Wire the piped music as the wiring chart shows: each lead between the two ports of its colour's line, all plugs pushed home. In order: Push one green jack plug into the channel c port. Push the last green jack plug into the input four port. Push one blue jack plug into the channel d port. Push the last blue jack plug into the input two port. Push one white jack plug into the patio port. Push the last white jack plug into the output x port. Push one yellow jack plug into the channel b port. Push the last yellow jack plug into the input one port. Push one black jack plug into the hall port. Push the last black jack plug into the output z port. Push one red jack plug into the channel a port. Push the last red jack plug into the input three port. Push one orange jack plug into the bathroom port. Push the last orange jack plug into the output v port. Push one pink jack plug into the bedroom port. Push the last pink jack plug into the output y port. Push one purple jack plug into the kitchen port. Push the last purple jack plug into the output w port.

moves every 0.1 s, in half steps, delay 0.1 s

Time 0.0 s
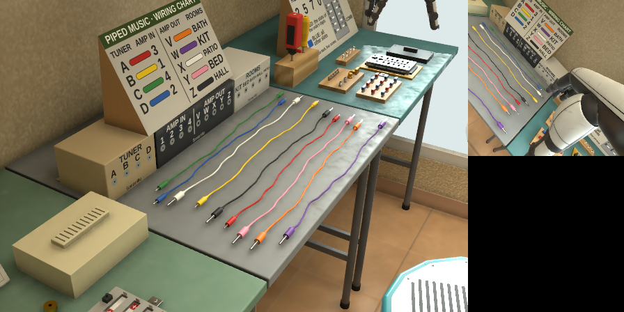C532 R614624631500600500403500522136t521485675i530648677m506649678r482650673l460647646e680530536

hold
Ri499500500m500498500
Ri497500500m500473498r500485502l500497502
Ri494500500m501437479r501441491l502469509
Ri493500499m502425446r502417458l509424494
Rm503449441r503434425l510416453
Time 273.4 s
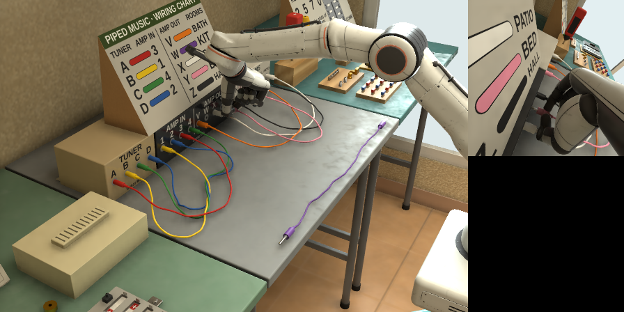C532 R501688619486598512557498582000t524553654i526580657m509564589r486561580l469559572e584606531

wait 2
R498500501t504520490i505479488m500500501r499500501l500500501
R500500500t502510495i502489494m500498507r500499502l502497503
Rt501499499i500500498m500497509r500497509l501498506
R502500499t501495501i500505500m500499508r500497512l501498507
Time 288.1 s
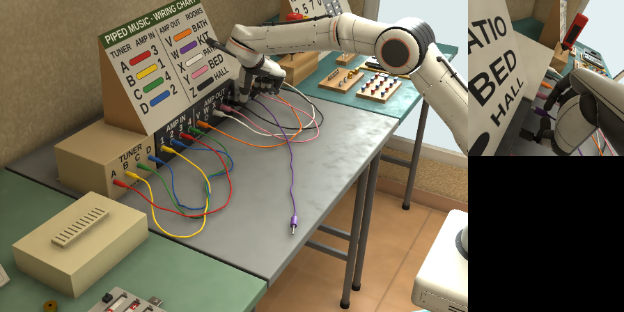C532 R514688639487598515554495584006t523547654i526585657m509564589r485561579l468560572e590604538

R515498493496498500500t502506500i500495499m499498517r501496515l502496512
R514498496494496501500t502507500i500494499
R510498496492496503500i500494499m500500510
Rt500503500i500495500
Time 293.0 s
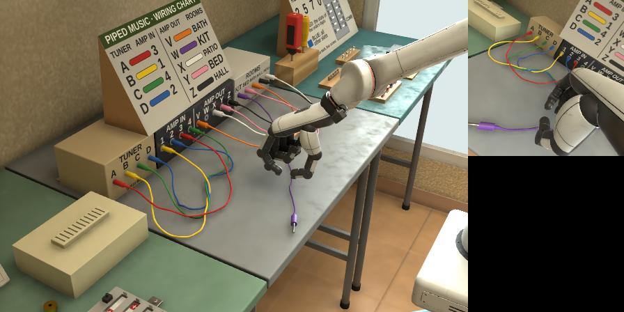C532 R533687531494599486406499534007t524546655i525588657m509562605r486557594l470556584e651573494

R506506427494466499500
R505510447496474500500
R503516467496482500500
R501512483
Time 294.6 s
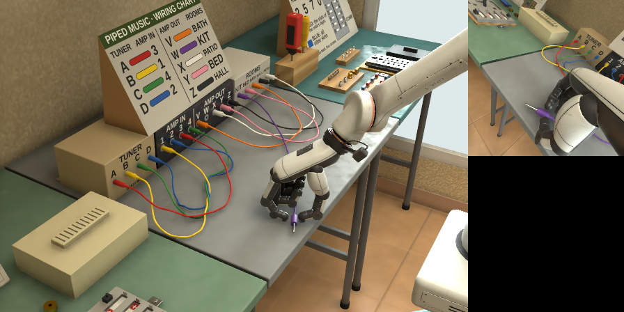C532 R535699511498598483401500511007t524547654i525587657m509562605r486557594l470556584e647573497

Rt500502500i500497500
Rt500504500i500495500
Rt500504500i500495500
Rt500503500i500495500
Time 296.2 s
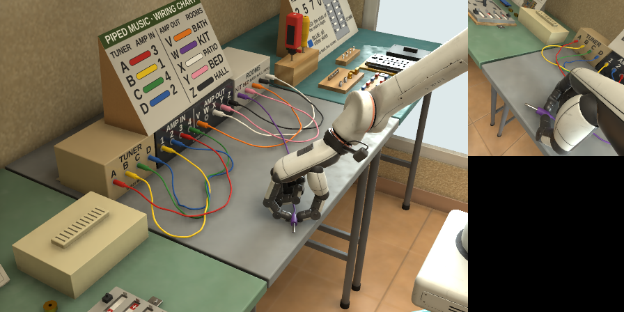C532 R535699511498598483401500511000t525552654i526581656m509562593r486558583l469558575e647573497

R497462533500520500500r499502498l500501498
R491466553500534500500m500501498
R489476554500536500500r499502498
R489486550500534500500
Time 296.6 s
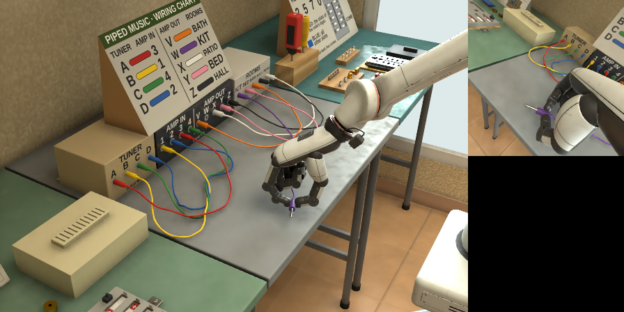C532 R534691519495598483404500528000t524552654i526580656m509564589r486560580l469560572e652573495

R490492544503532501500
R490492544503532501500
R490492544503530501500
R490492544502530499500
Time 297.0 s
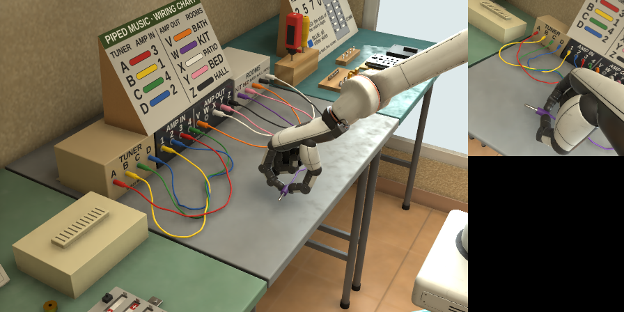C532 R531689528491598484413500550000t524552654i526580656m509564589r485561579l469560572e650573495

R490492544502532499500
R490492544503532501500
R490494549503536501500
R487492551503536501500
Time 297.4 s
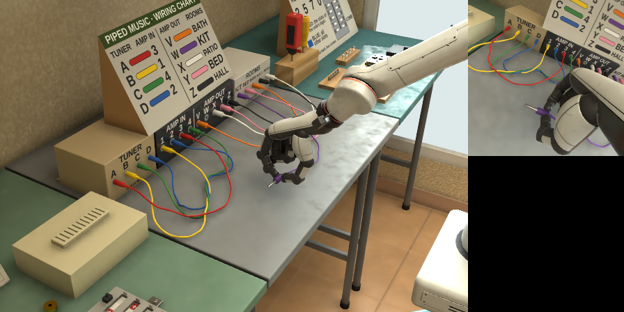C532 R529688536488598486425500566000t524552654i526580656m509564589r485561579l469560572e648573496

R485492559502542499500
R483490567502550499500
R480490574504558500500
R480490577504560500500
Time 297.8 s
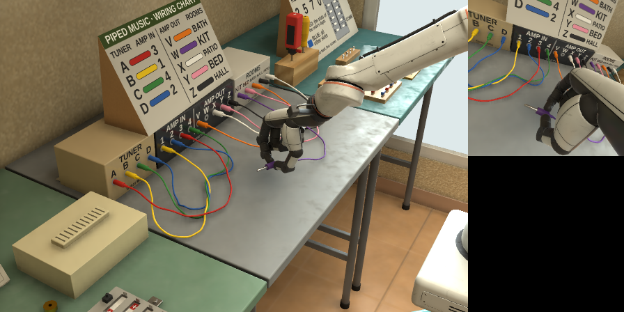C532 R525686548484598490449501586000t524552654i526580656m509564589r485561579l469560572e641573499

R478490575502558499500
R478492575502558499500
R478492575503558498500
R478490575503558498500
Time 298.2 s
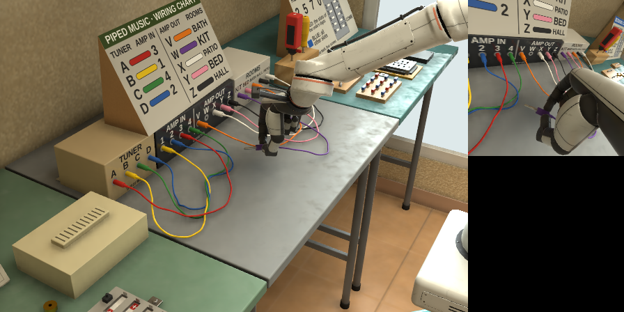C532 R521684565482598498490500600000t524552654i526580656m509564589r485561579l469560572e627575503

R480490569502556499500
R481492564502550499500
R484496557502544499500
R486498549502536499500
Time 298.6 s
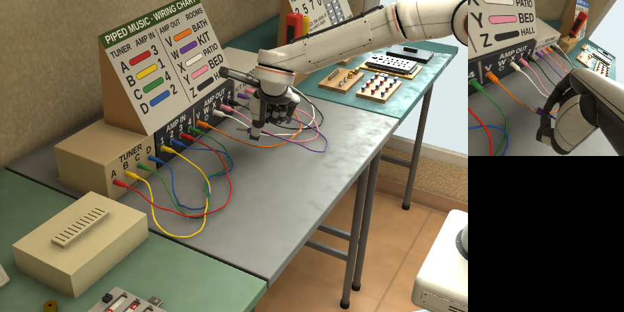C532 R516682580483598506531500595000t524552654i526580656m509564589r485561579l469560572e611580510

R483502541502528499500
R482508532502520499500
R487510520
R494504509501504502500
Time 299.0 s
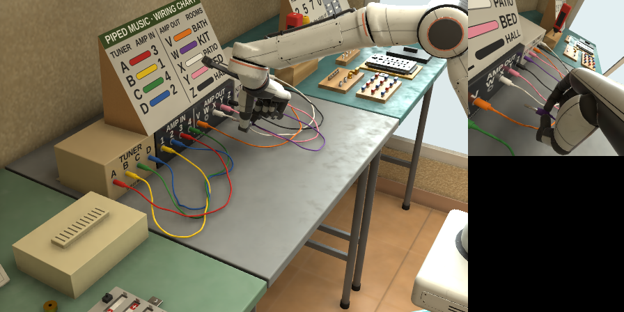C532 R512683590486599510551499586000t524552654i526580656m509564589r485561579l469560572e599587515

hold
hold
hold
R481506512501502502500
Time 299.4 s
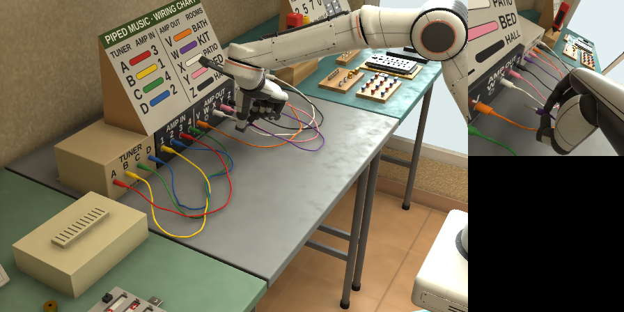C532 R511683591486598510552499585000t524552654i526580656m509564589r485561579l469560572e598588516

R463516523501504502500
R451522531501506502500
R449518532501506502500
R454510529501504502500
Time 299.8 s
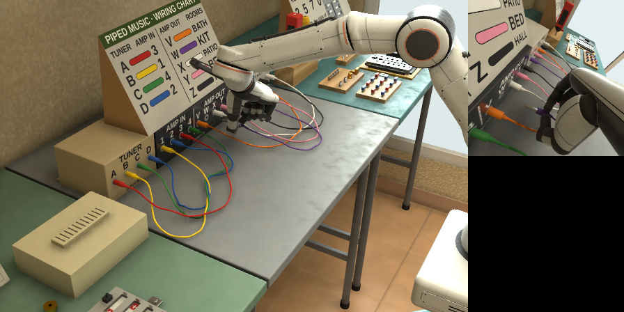C532 R502687596485598512555498583000t524552654i526580656m509564589r485561579l469560572e588597521

R464504525t503512495
R476498518
R485498510501500502500
R488498507
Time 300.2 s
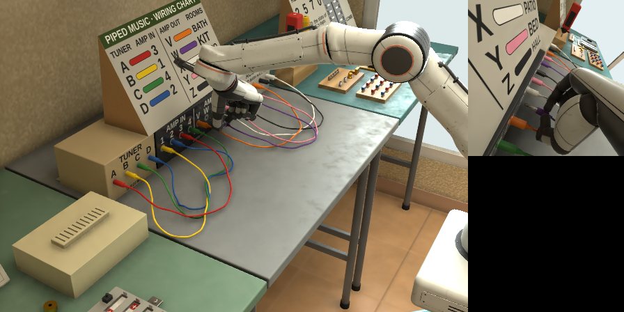C532 R495688601486598512557498582000t525552654i526580656m509564589r485561579l469560572e582604523

R490498506
Rt501512495i502488494
R501498502501500502500
Rt501508497i502491496
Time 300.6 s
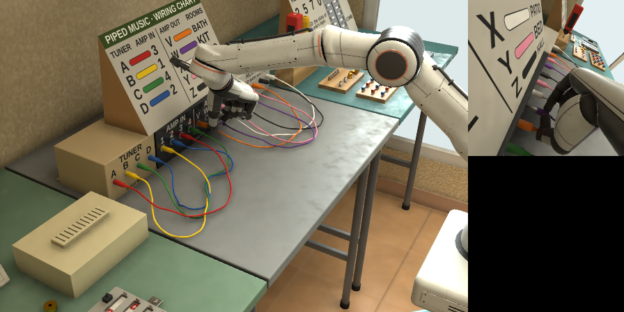C532 R493688602485598512557498582000t524552654i526580657m509564589r485561579l469560572e581605524

Rt501505498i501494497
R500498500t501507497i501492496
R497498502t501510496i502489495m500500501
R492498505t501511495
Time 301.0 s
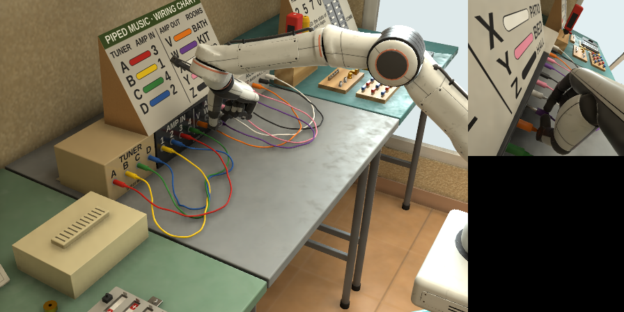C532 R493688602485598512557498582000t524552655i526580657m509564589r485561579l469560572e581605524

R491496508i502489494
R493496507
R492496505t503513494i503486493m500500499
R493498504t503516492i503484491
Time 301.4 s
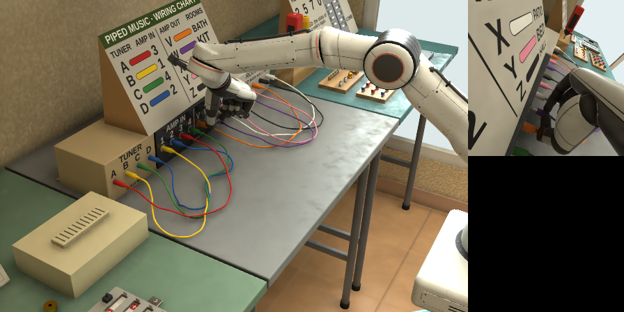C532 R491688603485598512557498582000t523552654i526580657m509564590r485561579l469560572e580607525

R493500504t504518491i504482490
Rt504520489i504480488
Rt504522488i505478486
Rt504523487
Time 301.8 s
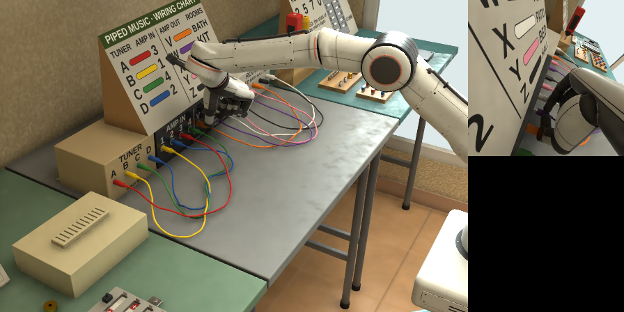C532 R490687604485598512557498582000t523552654i526579657m509564589r485561579l469560572e579608525

Rt503518491i503483490
R502502499t501506497i501494497
Rt500499500i500501500
R503502498t500498500
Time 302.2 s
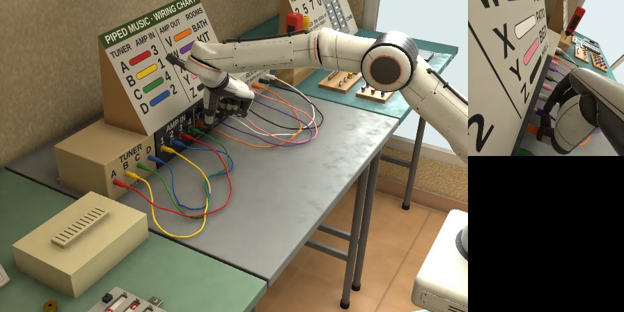C532 R490687604485598513557498582000t523552655i526580657m509564589r485561579l469560572e579608525

Rt500498500i500502500
R505502497t500497500i500502500
R507502496t500496500i500504500
R512502493t500495500i500504500
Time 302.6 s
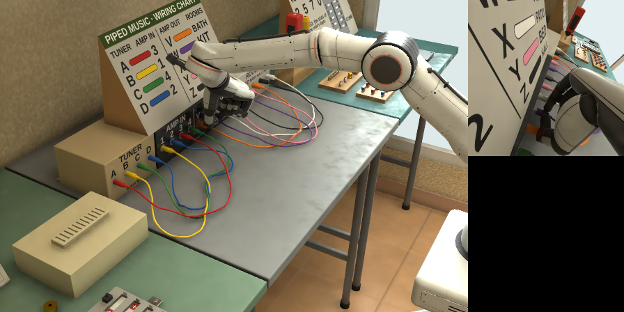C532 R491687603485598513557498582001t524550654i526582657m509564589r485561579l469560572e580608525

R515502490
R516500492499498498500
R515498493499496498500t501504501i500497500m499498517r501496515l501496513
R513498494497494499500t500506501i500495500
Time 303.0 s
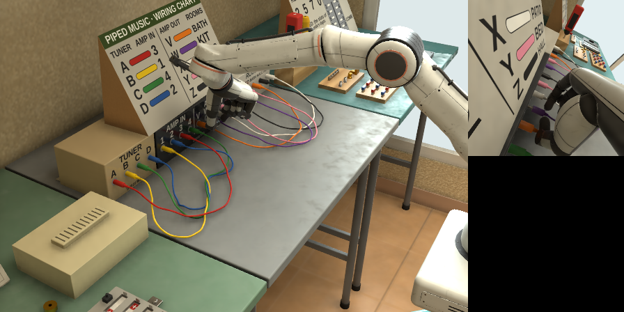C532 R493688602485598512556498583007t524546654i526585657m509563589r485560580l469559573e582604524

R511498495496492500500t500506500i500494499m500500512
R510498496t500504500i500494500
R506498499t500503500i500495500
Rt500503500i501495500
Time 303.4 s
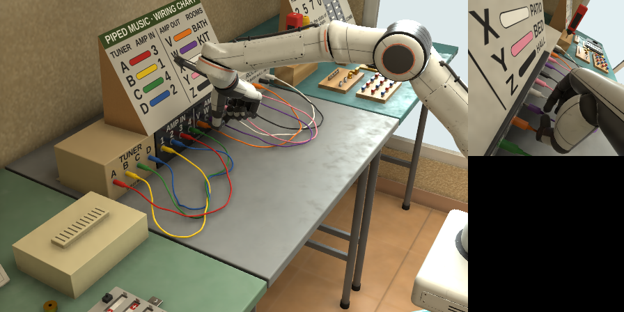C532 R495688601485598509552500585000t524553655i526579657m509561605r486557594l469556585e584602523

Rt500504500i501494499
R501496502t500504500i501494499
R499494503t500505499i500500499
R493494504t500501499i500499499
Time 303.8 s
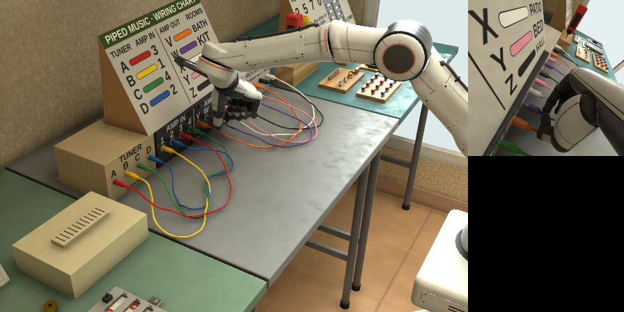C532 R495688601485598509552500585000t524555656i527575658m509562605r486557594l469556585e584602524

R490496506t501504497i501495497m500500499r500500499l501500499
R488496507t502504497i501494497m500500496r500500496l501500496
R489496509500498500500i501494497m500499495
R488496510t502506498i501493497m500500495r500500496l500500496
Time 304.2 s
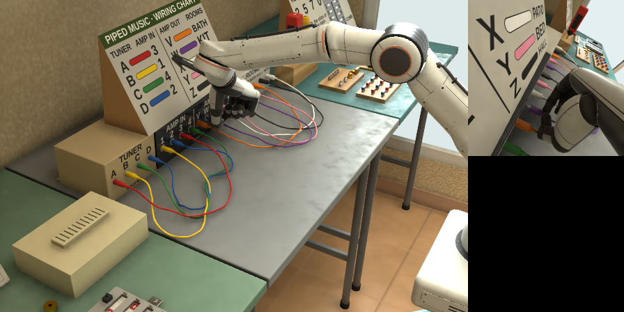C532 R493687602485598509553500585000t523556655i527575657m509562604r486557592l470556583e583604524

R483498511t501507497m500500495r500500496l500501496
R481498512i502492496m500500496r500500496
R485498510t502508496m500500496r499501496l501501497
R486498508i502491495m500500496r499501496l500501497
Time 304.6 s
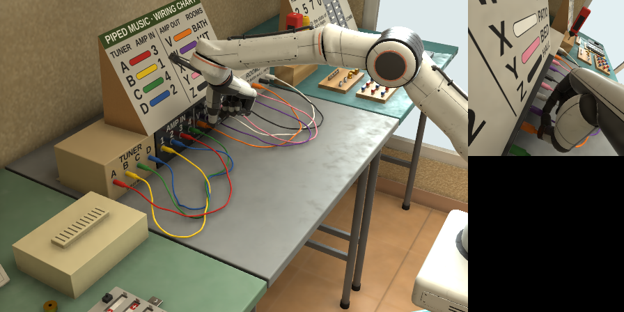C532 R491687603485598509552500585000t524556655i527575658m509562597r486557586l470557578e580607526

Rt502509496m500500496r500501496l500501497
Rm500501496r500501497l500501497
hold
Rt501506497i501493496r500501499
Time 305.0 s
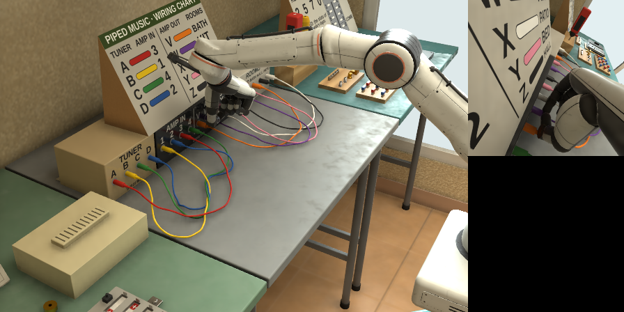C532 R491687604485598509552500585000t524556655i526576658m509563591r486558582l469558574e580607526

R495498503t500502499i500497499m500499501r500500501l500500501
R500498500t500499500i500501500m500499502
R502498499t500498500
R506496499t500497500i500502500
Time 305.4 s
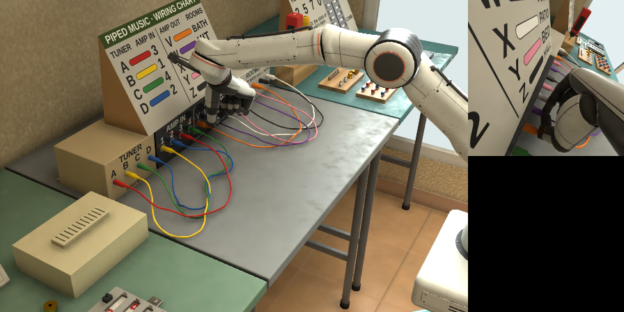C532 R491687603485598509552500585000t523556655i526576658m510562592r486558582l469558574e581606525

R516478492t500497500i500503500
R530456484500498500500t500495500i499507500m500500502r500499502l501499501
R549440469500490500500t501492499i499510499m500501505r500501505l500499502
R567438460499484498500t501494499i499507499m499500509r500500505l501497505
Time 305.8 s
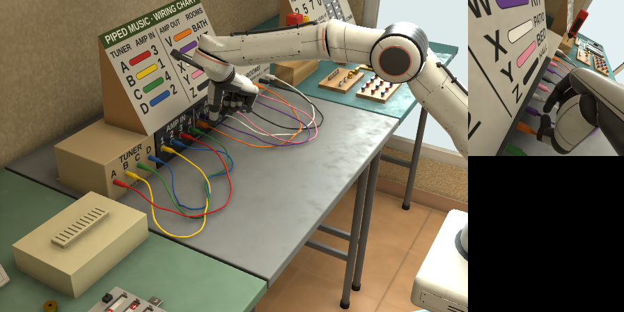C532 R495681601484598509551500586000t523550655i526582658m510562594r486557584l469558575e588598522

R579438453499478498500t501497500m499500508l501497505
R581442452499476498500m500499505r499500503l501498504
R577446454499476498500m500500503r499500503
R572450457499478498500m500500503r500500503l501500502
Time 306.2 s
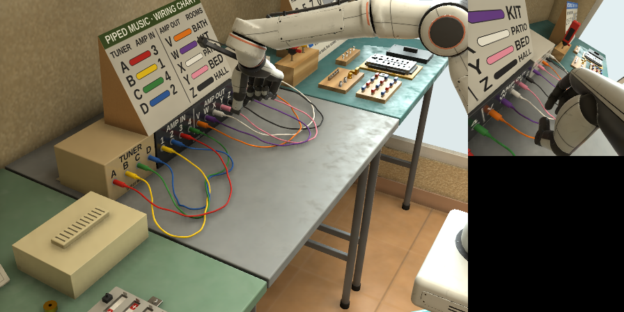C532 R509670592483598507537500593007t524546655i525588657m509561602r486557589l470555580e604584515

R560458465499482498500r500500503l501500502
R550466471499486498500r500500503l500500502
R540474477499490498500l500501502
R528480485499492498500
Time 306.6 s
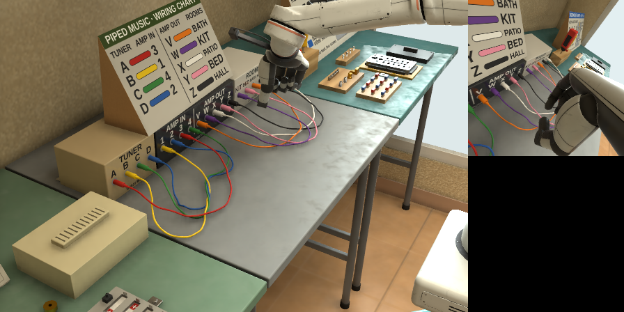C532 R522661584482598504523500597007t525546655i525588657m509561605r486557593l470554583e623576507

R516490492
hold
R502500499
hold
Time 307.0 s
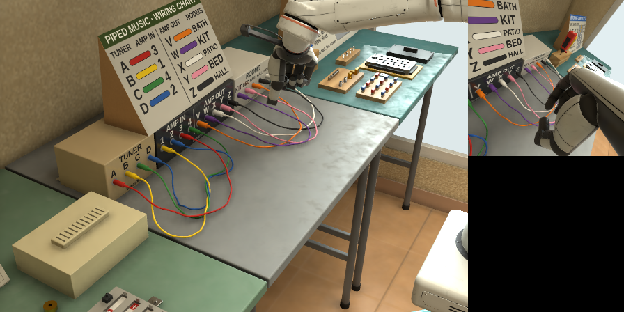C532 R526659582483598504520500598007t525546655i525588657m509561605r486557594l470555585e628575505

hold
hold
hold
hold
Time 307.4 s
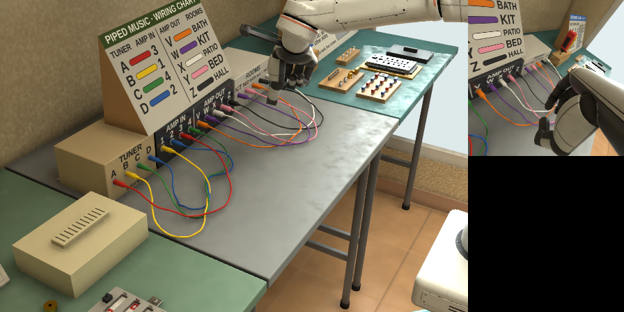C532 R526658582483598503520500598007t525546655i525588657m509561605r486557594l470555585e628575505

hold
hold
hold
hold
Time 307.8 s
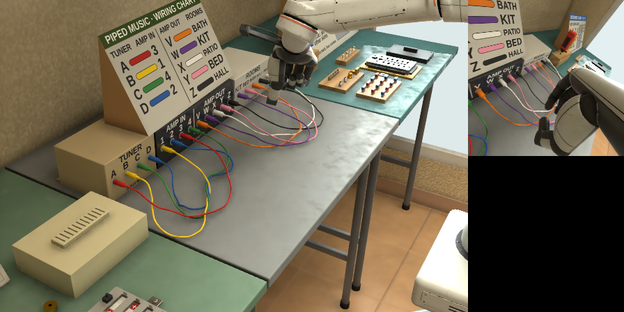C532 R526658582483598503520500598007t525546655i525588657m509561605r486557594l470555585e628575505

done
